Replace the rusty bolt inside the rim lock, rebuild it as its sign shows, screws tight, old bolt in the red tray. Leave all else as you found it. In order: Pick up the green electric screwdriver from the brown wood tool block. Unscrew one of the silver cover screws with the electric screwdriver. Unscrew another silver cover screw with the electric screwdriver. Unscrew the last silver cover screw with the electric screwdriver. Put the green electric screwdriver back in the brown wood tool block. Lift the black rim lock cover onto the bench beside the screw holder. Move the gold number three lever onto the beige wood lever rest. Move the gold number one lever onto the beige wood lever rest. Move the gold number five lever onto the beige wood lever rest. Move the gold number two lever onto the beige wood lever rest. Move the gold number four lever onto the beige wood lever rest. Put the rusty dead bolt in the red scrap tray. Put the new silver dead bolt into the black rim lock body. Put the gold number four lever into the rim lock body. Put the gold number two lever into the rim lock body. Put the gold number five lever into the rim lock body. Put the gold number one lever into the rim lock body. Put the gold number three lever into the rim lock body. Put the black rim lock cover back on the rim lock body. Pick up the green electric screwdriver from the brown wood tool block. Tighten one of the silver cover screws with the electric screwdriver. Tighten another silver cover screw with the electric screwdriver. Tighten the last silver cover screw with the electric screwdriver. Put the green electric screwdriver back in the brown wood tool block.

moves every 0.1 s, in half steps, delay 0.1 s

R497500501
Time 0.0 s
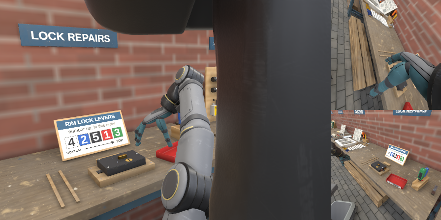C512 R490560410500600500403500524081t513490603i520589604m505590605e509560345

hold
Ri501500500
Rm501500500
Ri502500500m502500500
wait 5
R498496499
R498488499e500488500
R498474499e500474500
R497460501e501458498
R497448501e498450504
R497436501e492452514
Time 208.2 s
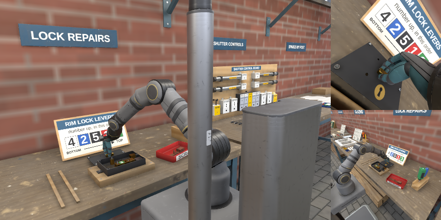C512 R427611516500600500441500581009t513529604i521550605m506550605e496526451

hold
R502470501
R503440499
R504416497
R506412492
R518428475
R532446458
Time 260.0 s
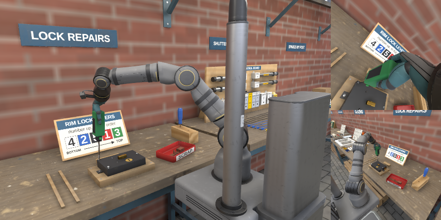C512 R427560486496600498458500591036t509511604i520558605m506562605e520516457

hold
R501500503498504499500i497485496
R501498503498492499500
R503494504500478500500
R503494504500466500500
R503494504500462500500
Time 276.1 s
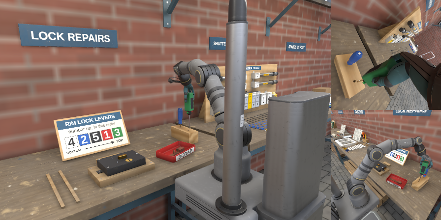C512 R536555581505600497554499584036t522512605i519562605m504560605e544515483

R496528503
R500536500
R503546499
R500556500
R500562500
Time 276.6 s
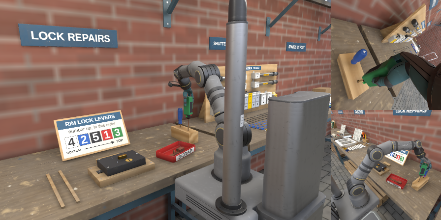C512 R535562581504600497552500585036t522512605i519562605m504560605e544515483

R500562500
R501550498
R503530499
hold
hold
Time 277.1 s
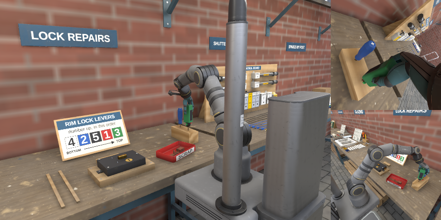C512 R535574581504600497552500585036t522512605i519562605m504560605e543516484

R500498500
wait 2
R500498500500510500500
R500498500500520500500
R501498498500532500500
R501498498500540500500
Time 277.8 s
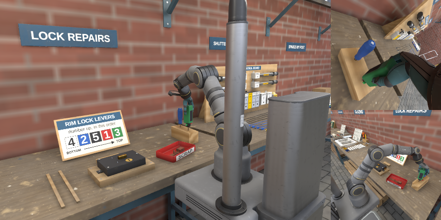C512 R535574581504600497556500583036t522512605i519562605m504560605e542516484

R501498498500538500500
R501500498500532500500t500515497i499492498m500495498
R500500500500520500500t500506499i500497499m500498499
Rt500499500i500501500m500501500
Rm500501500
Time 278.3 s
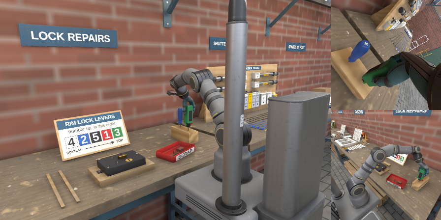C512 R535574581503600496574500567037t522512605i518562605m504560605e539521488

Rt500498500i500502500m500502500
Rt500498500i500502500m500503500
Rt499495500i500505500m500506500
Rt495492500i501510500m501512500
Rt493490500i501513500m501514500
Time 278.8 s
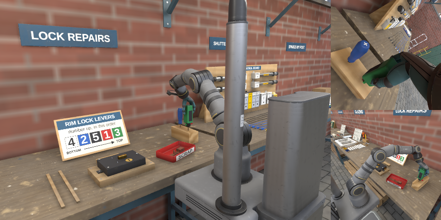C512 R535574581503600496575500566047t522507605i519567605m504566605e539521488

Rt493494500
hold
Rt497500500m501502500
R500496500
R500476500
R500450500
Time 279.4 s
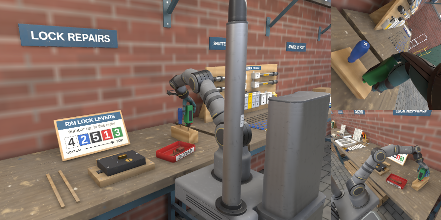C512 R535574581503600496575500566066t513500605i520578605m505578605e539521488

R502424501
R500410496t500497500i500504500m500503500
R496408470t500496500i500505500m500505500
R490414438i500503500m500503500
R485426406t500494499i500504500m500506500
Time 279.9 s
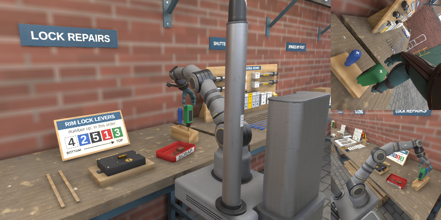C512 R535560580503600496575500566072t513497605i520582605m506581606e540520487

R484438387t500497500m500503500
R484454394t500495499i500505499m500506500
R488468412
R491482445t500497499
hold
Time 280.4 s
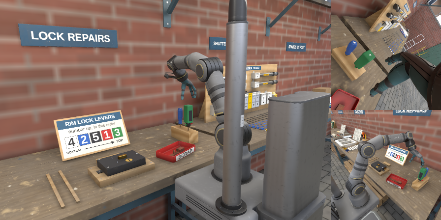C512 R532548560503600497575500566081t513491604i520588605m506588606e544508470

hold
R500500500
hold
hold
hold
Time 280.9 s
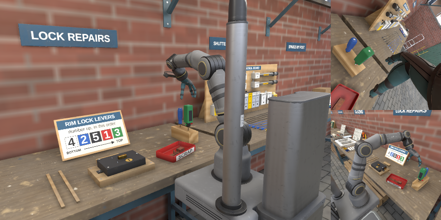C512 R532547556503600496575500566081t513489603i520589604m506589606e545506467

hold
hold
hold
hold
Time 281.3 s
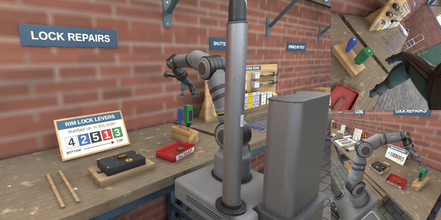C512 R532547556503600496575500566081t513489603i520589604m506589606e545506467

hold
hold
hold
hold
hold
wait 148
done
